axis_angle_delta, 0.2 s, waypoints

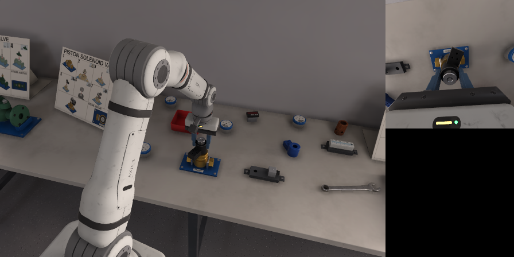R 568 -31 120, 0 0 -100, -14 99 0, 41. Base. Camera -113 -298 849, 68 30 -67, 41 -91 1

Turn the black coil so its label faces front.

position: 0.0 0.0 0.0; rotation: 0.00 0.00 1.00 24.0; gripper: 3.8
base: 0.0 0.0 0.0
